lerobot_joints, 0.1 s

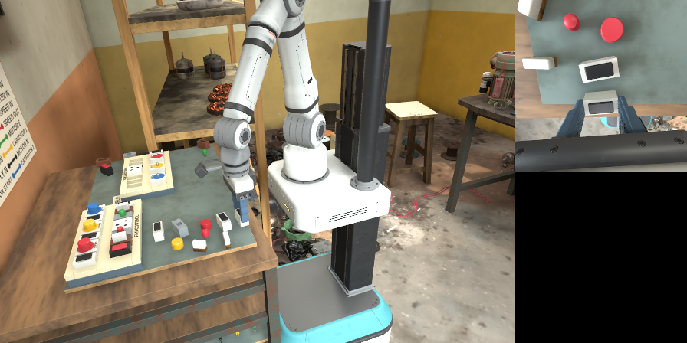R joints -38 10 134 -1 37 34, 339 217 44, 0 -1 -100, 8 -100 1, 45. Torso joints 434. Base. Camera 485 962 566, -23 -85 -47, -95 30 -7
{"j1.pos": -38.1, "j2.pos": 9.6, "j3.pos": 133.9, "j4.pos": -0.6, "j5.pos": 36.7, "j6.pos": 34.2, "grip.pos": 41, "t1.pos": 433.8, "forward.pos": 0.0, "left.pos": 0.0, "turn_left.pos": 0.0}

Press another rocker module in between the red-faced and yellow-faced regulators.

{"j1.pos": -36.0, "j2.pos": 7.6, "j3.pos": 133.7, "j4.pos": -0.5, "j5.pos": 39.0, "j6.pos": 34.8, "grip.pos": 32, "t1.pos": 433.9, "forward.pos": 0.2, "left.pos": 0.0, "turn_left.pos": 0.0}
